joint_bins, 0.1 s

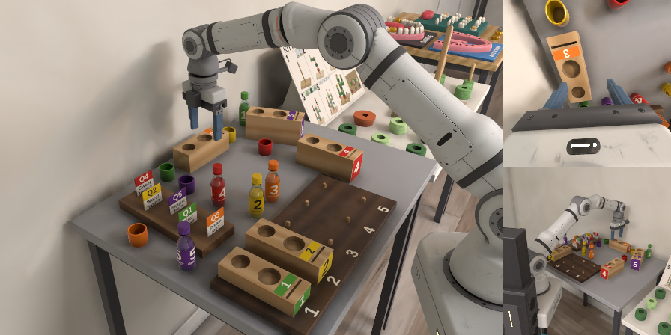R joints 34 52 57 0 72 -85, 643 -387 882, 0 0 -100, -78 63 0, 76. Torso joints 399. Base. Camera 471 610 1417, 5 -84 -54, -100 -6 1

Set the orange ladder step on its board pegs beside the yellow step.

129 133 121 129 130 123 176 128 128 128 128
